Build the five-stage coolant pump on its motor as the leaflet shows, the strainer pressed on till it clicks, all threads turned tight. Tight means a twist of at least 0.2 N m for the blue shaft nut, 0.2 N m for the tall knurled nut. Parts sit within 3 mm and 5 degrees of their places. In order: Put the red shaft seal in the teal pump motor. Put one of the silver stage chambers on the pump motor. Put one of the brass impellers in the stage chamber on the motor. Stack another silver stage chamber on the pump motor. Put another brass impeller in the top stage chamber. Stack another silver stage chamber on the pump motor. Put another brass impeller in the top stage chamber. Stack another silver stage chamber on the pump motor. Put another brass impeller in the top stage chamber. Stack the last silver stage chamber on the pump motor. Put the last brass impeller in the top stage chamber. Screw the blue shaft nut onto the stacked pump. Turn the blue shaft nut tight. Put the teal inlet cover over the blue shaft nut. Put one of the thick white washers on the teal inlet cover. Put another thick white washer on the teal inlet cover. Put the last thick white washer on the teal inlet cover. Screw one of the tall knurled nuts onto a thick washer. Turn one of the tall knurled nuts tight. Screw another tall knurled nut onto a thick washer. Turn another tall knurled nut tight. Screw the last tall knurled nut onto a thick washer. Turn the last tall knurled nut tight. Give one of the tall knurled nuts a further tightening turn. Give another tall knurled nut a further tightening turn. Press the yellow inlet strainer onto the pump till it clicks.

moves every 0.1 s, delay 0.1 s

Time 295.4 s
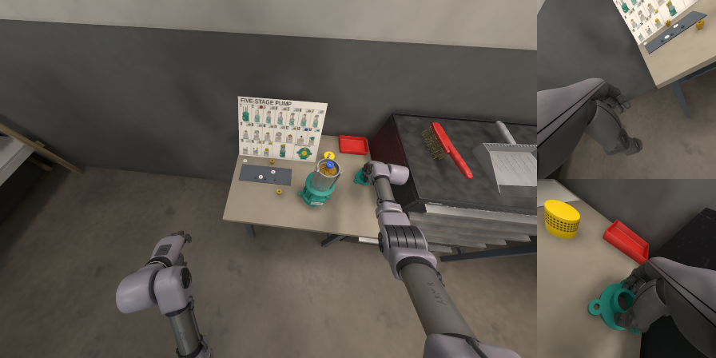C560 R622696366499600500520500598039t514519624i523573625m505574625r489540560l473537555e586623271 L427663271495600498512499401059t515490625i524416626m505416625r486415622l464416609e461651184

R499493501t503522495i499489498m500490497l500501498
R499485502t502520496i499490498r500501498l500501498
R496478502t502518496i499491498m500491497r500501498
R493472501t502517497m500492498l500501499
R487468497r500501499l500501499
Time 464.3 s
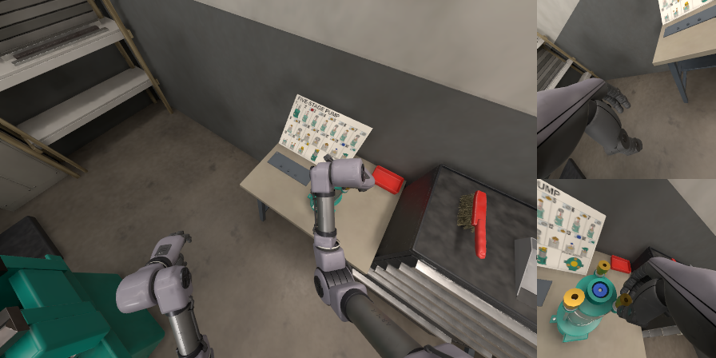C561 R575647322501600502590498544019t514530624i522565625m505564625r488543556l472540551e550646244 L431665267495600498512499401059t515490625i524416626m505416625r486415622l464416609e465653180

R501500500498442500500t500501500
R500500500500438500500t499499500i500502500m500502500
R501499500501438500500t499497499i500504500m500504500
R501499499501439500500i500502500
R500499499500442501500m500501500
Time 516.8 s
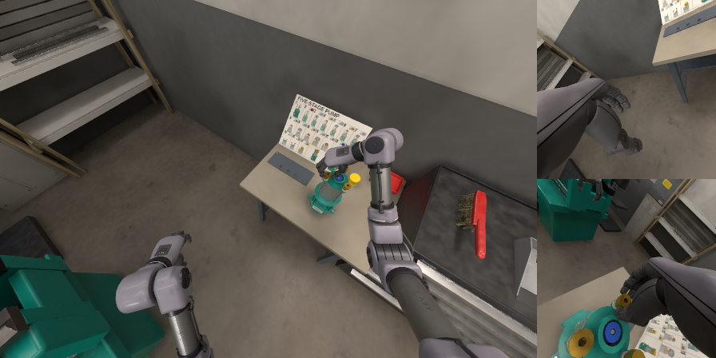C561 R560648334500600500402500521021t515529625i522566625m505565625r489540566l473538559e585634260 L431665267495600498512499401059t515490625i524416626m505416625r486415622l464416609e465653180

Rt501508498i500496499m500497499
Rt502523491i499490496m500490495r500500498l500500498
Rt504534484i499484494m500485492r500500497
Rt503531487i499485495m500487494r500500497l500500497
Rt504534484i499483494m500485493r500500497
Rt505535483m500484492r500500497l500500498
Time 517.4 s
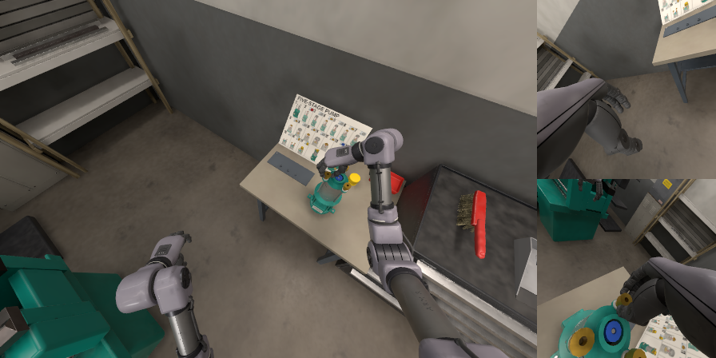C561 R560648334500600500402500521017t515532624i522564625m505563624r489540563l473538556e585634260 L431665267495600498512499401059t515490625i524416626m505416625r486415622l464416609e465653180

Ri499482493r500500497l500500498
Rt506536482i498481493m500483492r500501497l500500498
R499500500500503500500r500501497l500501498
R499500500500515500500i499482493l500501498
R498500500500529500500t505534483m500484492r500501498l500501498
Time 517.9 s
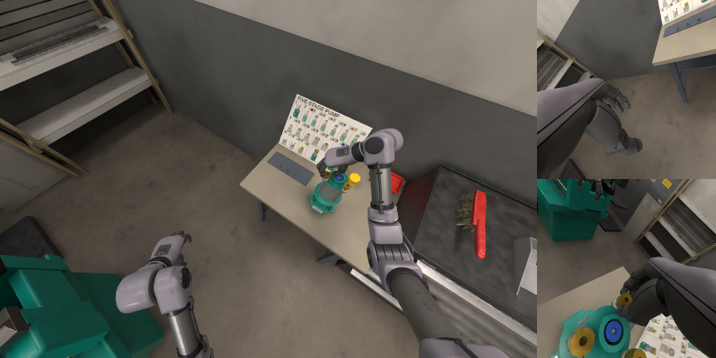C561 R560648334500600500403500524016t514532624i522564625m505563624r488541558l473538553e585635258 L431665267495600498512499401059t515490625i524416626m505416625r486415622l464416609e465653180

R498500501500537500500
R499500501500538500500t505533484i499484494m500485493r500501499l500501499
R499500501501539500500t506535484i499483494m500484493l500501499
R499500502501539499500t506537482m500483492
R500499502500539499500
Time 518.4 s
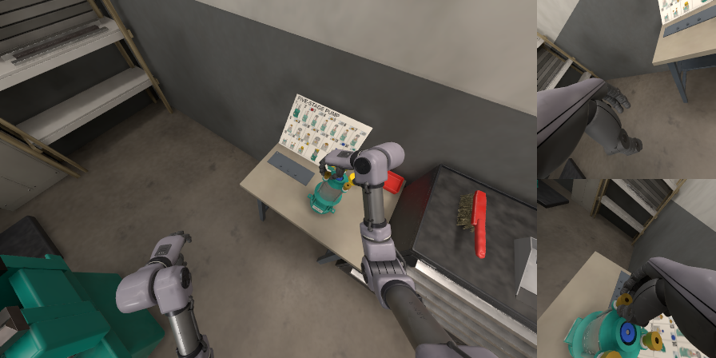C561 R559648334500600500438500579016t514532624i522563625m505563624r488543556l472540551e576644248 L431665267495600498512499401059t515490625i524416626m505416625r486415622l464416609e465653180

R500499502500538500500
R500500502500538500500
R501500502500537499500t507535483
R501499502500528499500
R501499502500519499500t508534484i499486495m500484493
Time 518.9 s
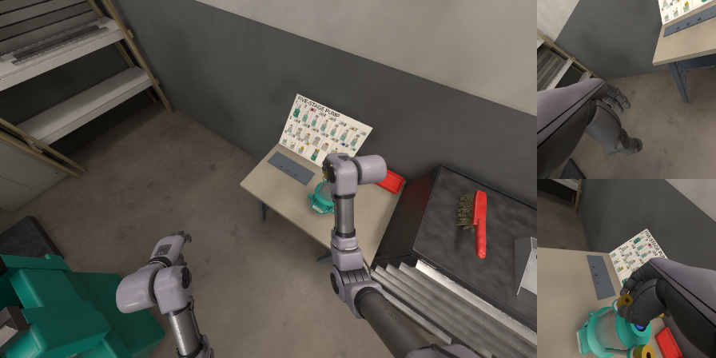C561 R559648334499600500499500600016t513532624i522562624m505563624r488543556l472540551e555646245 L431665267494600498512499401059t515490625i524416626m505416625r486415622l464416609e465653180

R502500502500514499500
R502500501500513499500
R502499501500513499500
R502499501500513499500t505526490i499490496m500488495
R502500501500510499500t502509498i500496499m500496499
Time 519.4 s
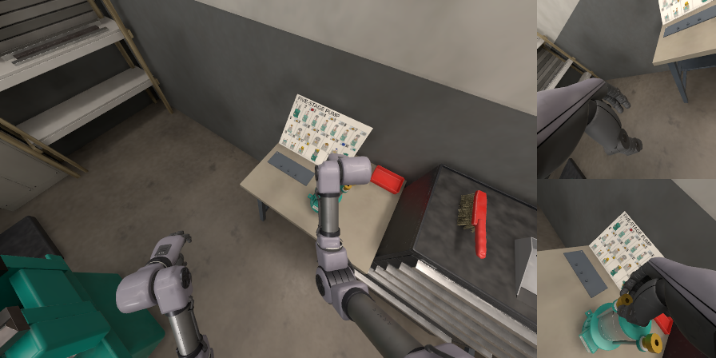C561 R559648335500600500524500597016t514532624i522562625m505563625r488543556l472540551e548645245 L431665267495600498512499401059t515490625i524416626m505416625r486415622l464416609e465653180

R501500500500499500500t500499500i500501500m500499500
R501500500500496500500m500501500
Rt501500500i500501500
Ri500501500m500501500
Rt500498500i500503500m500503500
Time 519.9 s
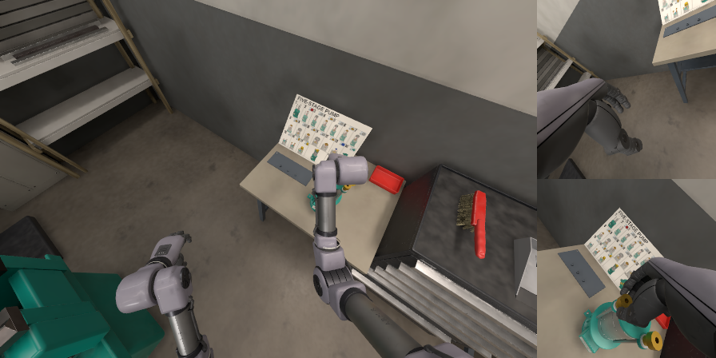C561 R559648335500600500526500597021t514528624i522563625m505565625r488543556l472540551e548646245 L431665267495600498512499401059t515490625i524416626m505416625r486415622l464416609e465653180

Rt500497499i500505500m500504500
Rt500497499i500503500
Rt501497500m500501500r500499502l500499502
R500500500500497500500r500499505l500499504
R500499500500482500500t501500500r500499505l500499504
